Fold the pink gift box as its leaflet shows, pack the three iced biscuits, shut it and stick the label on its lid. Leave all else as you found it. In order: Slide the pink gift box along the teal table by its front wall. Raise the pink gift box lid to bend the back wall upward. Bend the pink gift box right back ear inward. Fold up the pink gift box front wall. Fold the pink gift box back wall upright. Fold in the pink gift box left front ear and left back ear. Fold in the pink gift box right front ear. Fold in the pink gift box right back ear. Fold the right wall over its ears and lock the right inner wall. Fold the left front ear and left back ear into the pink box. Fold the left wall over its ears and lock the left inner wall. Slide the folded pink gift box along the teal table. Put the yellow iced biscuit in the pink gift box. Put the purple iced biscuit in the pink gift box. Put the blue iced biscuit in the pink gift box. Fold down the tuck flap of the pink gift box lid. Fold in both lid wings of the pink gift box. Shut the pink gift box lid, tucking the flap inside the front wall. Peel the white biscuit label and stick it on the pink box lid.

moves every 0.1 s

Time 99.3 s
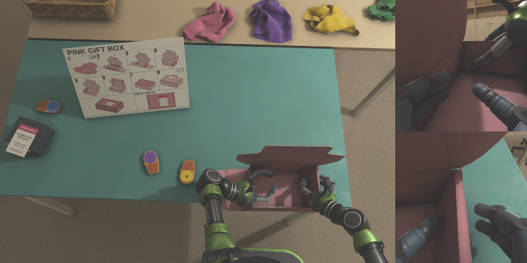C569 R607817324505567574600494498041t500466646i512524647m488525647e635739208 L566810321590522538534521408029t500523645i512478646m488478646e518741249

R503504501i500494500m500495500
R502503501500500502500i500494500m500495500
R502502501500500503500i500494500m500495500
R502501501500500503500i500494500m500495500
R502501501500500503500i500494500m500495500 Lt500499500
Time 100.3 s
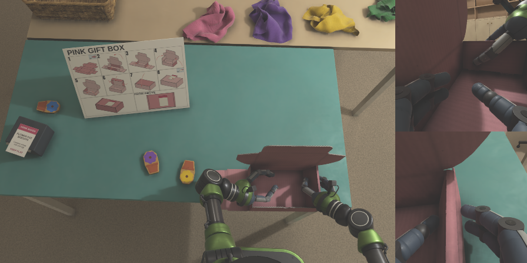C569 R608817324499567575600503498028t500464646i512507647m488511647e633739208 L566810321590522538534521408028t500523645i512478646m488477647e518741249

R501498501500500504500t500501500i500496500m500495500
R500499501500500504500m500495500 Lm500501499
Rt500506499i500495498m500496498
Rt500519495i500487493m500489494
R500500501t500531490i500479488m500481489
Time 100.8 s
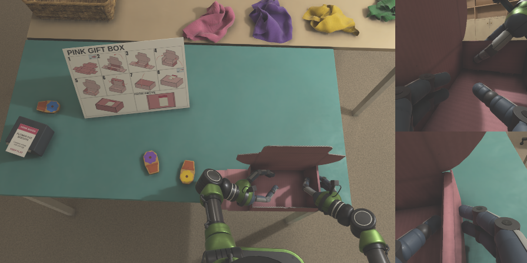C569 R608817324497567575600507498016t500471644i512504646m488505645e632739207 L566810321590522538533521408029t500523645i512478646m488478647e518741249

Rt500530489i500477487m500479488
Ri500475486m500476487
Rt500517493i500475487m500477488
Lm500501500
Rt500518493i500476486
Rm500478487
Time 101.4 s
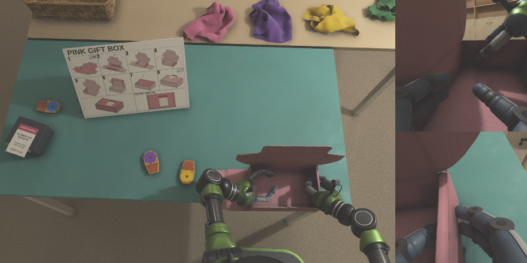C569 R609817325497566575600507497003t500480642i512499645m488501645e632739208 L566810321590522538533521408029t500523645i512478646m488478647e518741249

R498501499500499499500
R498502499
R499501499500499502500
R499500499499499505500
hold
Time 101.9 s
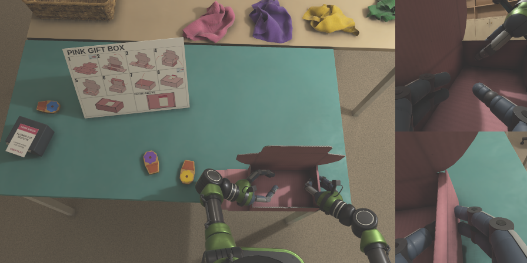C569 R609817325495566575600509498003t500479643i512498645m488500645e631739208 L566810321590522538533521408029t500523645i512478646m488478647e518741249

hold
R498500500500500501500
hold
Lt500500501
hold
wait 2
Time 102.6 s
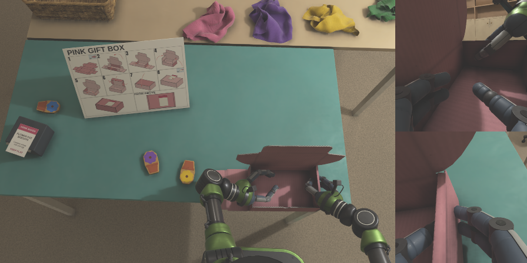C569 R609817325495566575599510498003t500479643i512498645m488500645e631739208 L566810321590522538533521408029t500524646i512478646m488478647e518741249

R496503500500499496500 Lt500500499
R494506500500499491500
R493508500500499490500
R493511499499500491500
R493514499498499492500t500521491i500479487m500481489
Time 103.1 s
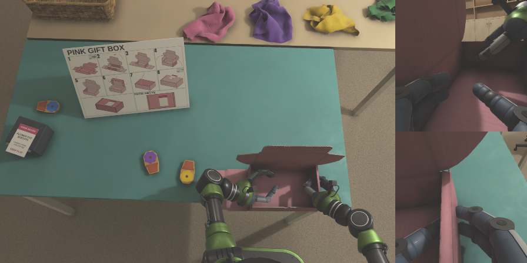C569 R609817325502565576600499497003t500480642i512500646m488500645e633739208 L566810321590522538533522408029t500523645i512478646m488478647e518741250

R494516499498499492500
R494517499498499492500
R495518499497499493500
R495517499
hold
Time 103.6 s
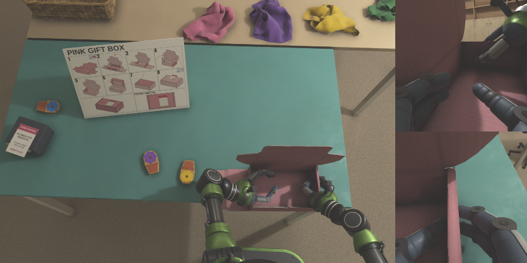C569 R608818325508565576600491498003t500482641i512502646m488501645e635739209 L566810321590522537533522408029t500523645i512478646m488478647e518741251

hold
R496515499498500499500
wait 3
R496518499
R496520499
R497521498
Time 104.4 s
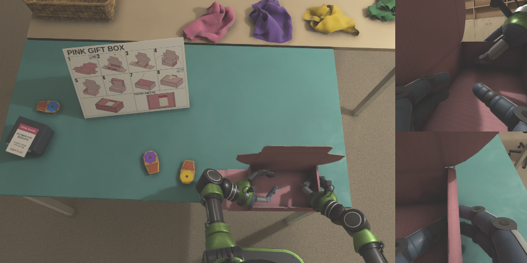C569 R608818325507565576600491498003t500482641i512502646m488501645e635739209 L566810321590522537533522408029t500523645i512478646m488478647e518741251

R497521498
R497521498
hold
R496518498
R495516498
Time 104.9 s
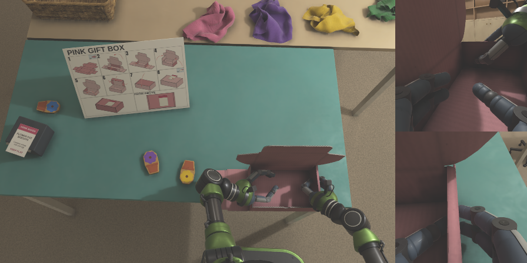C569 R608819325507566574600491498003t500482641i512502646m488501645e634739209 L566810321590522537533522408029t500523645i512478646m488478647e518741251

R495515499
hold
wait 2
R496508498500500500500t500509497i500487494m500489495
R496502498500500502500t500499500i500499500m500499500
R496498499t500499500i500501500m500501500
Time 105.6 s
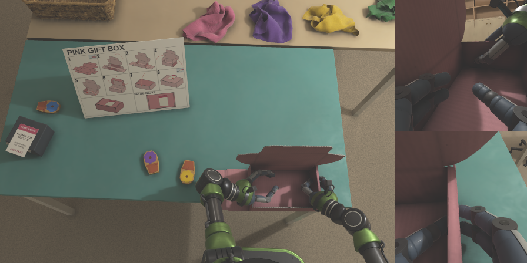C569 R608818325506567574600492498004t500482641i512504647m488503646e634739209 L566810321590522537533521408029t500523645i512478646m488478647e518741250

R495496499t500497500i500502499m500502499
R496495500t500497500i500501499m500501499
hold
Rm500498498
Ri500497498m500497498
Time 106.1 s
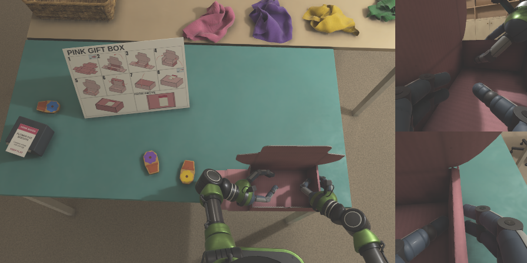C569 R607817324506566575600493498015t500477641i512509648m488508647e635739208 L566810321590522538534521408029t500523645i512478646m488478647e518741249

Ri500496498m500496498
Rt500502500m500495498 L502507497
Ri500495498
Rt500498503i500493497m500496498
R499501500t500510499i500486493m500489495 Lt500500501
R499502500t500521493i500478488m500481490
R499502500500500501500t500525489i500476487m500479489
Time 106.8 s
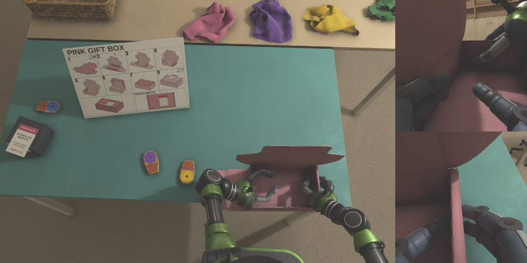C569 R607817325506566575600493498006t500483642i512506646m488505645e635739208 L566810321590522538533521408029t500524646i512478646m488478647e518741249

R499503500500499502500t500520491i500474487m500477488 Lt500499500
R499502500500499503500
R500502499499499503500
R500502500499500503500t500519491 Lt500500499
R500502500499500503500
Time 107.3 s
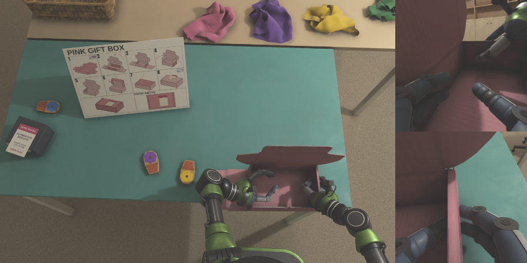C569 R608818325504566575600496498003t500484642i512504646m488503645e634739208 L566810321590522538533521408028t500523646i512478646m488478647e518741250

R500502500500500503500
R500501500500499503500
R500500500500500503500
R500499500500500504500
R500498500500500505500t500521490i500478488m500480489 Lt500501500
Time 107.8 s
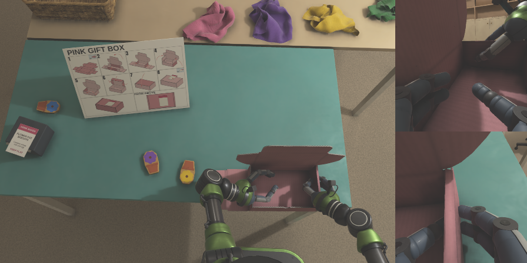C569 R608817325501566575600501498003t500483642i512503646m488503645e633739208 L566810321590522538534521408028t500523645i512478646m488478647e518741249

R500497500500500505500
R500498500500500505500
R499498500
hold
hold
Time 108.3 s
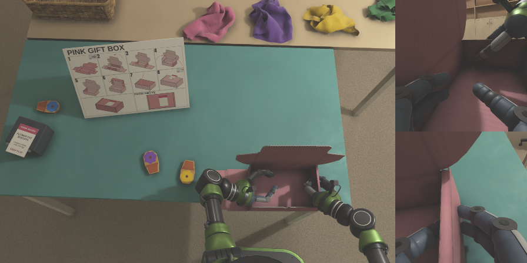C569 R608817324498566575600506498003t500483642i512502646m488504645e632739207 L566810321590522538533521408029t500524645i512478646m488478647e518741249

R500499500500499501500t500522489i500480489
hold
hold
hold
R500501500499500500500
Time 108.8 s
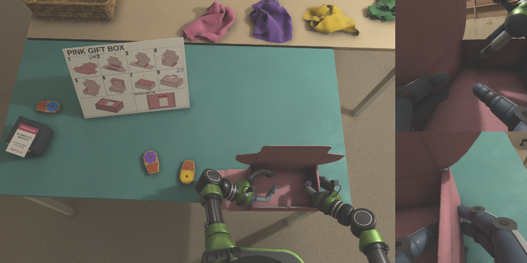C569 R608817324497566575600506499003t500483642i512502646m488504645e632739208 L566810321590522538533521408029t500524645i512478646m488478647e518741249

R501502500
R502501500500500502500 Lt500500501
R502500500500500505500
hold
Rt500524488i500482490 Lt500499500
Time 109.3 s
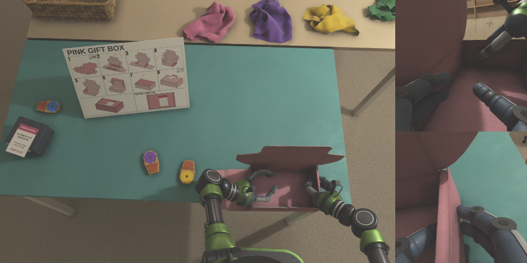C569 R608817324495567574600510499003t500482642i512501646m488503645e631739208 L566810321590522538534521408029t500524646i512478646m488478647e518741249

R501499501
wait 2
R499503501500500496500 Lt500500499
R497506501500500492500
R496508501500500490500
R496510500500500492500
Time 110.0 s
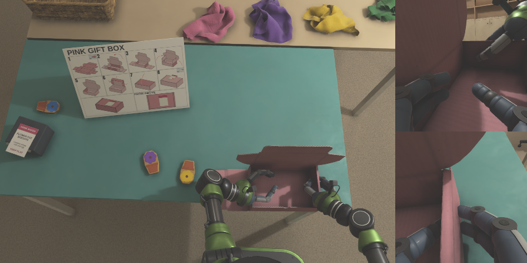C569 R608818324500566575600502498003t500483642i512502646m488503645e633739208 L566810321590522538533522408028t500523645i512478646m488478647e518741250

R496512500499500493500
R496514500498500493500t500521490i500478486
R497515500498500493500 Lt500501500
R497516500498499493500
hold
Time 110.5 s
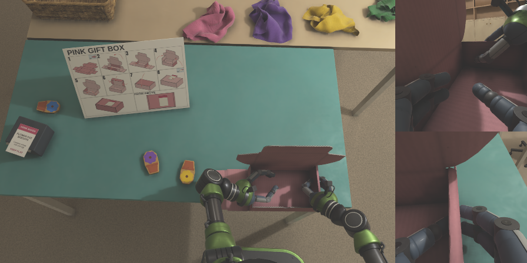C569 R608818325507565576600492498003t500484641i512504646m488503645e635739209 L566810321590522537533522408029t500523645i512478646m488478647e518741251

hold
Lt500500501
hold
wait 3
R498518499
R498520499
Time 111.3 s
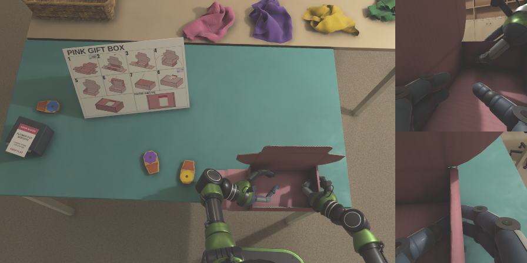C569 R608818325507565576600491499003t500484641i512505646m488503645e635739209 L566810321590522537533522408029t500524646i512478646m488478647e518741251

R499521499 Lt500500499
R498522499
hold
R498521499
R498518499
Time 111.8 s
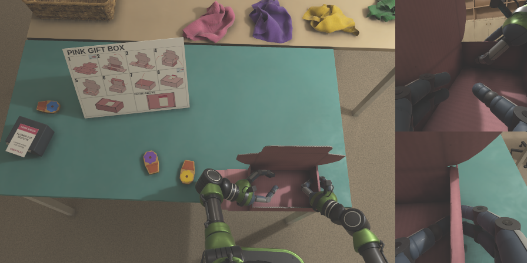C569 R608818325507566575600491499003t500484641i512505646m488503645e634739209 L566810321590522537533522408028t500523645i512478646m488478647e518741251

R498516499
hold
hold
hold
R498509499500501500500t500510496i500487494m500489495
R498503499500501502500t500501500i500499500m500499500 Lt500500501
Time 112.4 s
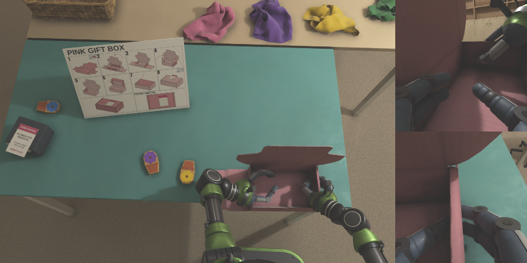C569 R608818325507566575600491499003t500484641i512505646m488504645e635739209 L566810321590522537533521408029t500523645i512478646m488478647e518741251

R497499500t500499500i500501500m500501500
R497496500500500501500t500498500i500502500m500502500
R497496500t500498500i500501499m500501499 Lm500500499
Ri500500499 Lm500500499
Lm500499500
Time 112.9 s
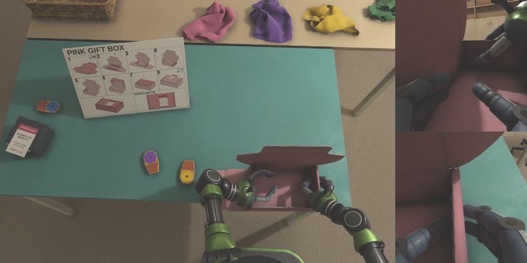C569 R607817324506567574600493498012t500481641i512510647m488509646e635739208 L566810321590522538534521408028t500523646i512478646m488478646e518741249

Lm500500501
Lt500500499
Ri500497498m500497498
Rt500501499
Rt500497503i500496498m500498499 Lt500501500
Rt500505500i500491496m500493497
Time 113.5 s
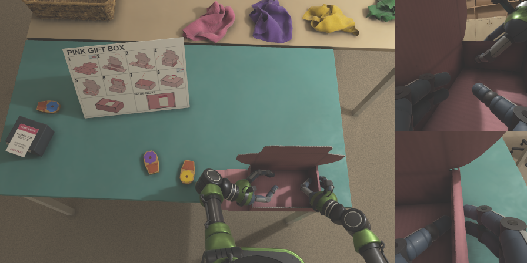C569 R607817324506566575600493498012t500480642i512509646m488508645e635739208 L566810321590522538534521408029t500523645i512478646m488477647e518741249

R499501500t500514497i500486494m500487495
R499502501500500501500t500519493i500484493m500485494
R500503500500500502500t500517492i500482491m500483492
R500503500500500503500t500517492i500480490m500482491 Lm500501499
R501503500500500503500t500518491m500481490
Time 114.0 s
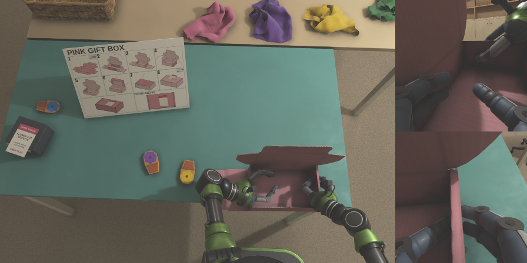C569 R607817325505566575600495498003t500485642i512506645m488506645e634739208 L566810321590522538533521408029t500524645i512478646m488477647e518741250

R501503500499500503500t500520490i500478489m500479489
R501503500499500503500 Lm500501500
R501502500499500503500i500479490
R501502500500499503500
R501501500500500503500
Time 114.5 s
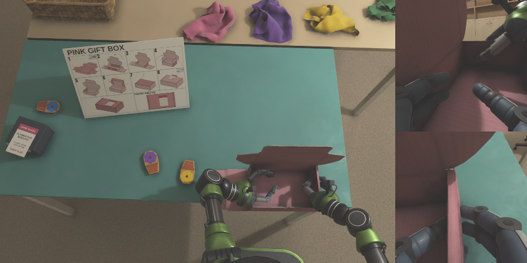C569 R608817325502567575600499498003t500485642i512505645m488505645e633739208 L566810321590522538534521408029t500524645i512478646m488478646e518741250

R501500500500500503500
R501499500500500504500t500522489i500481490m500481490
R501498500500500505500
R501498500500500505500 Lt500500501m500500501
R500498501500500504500
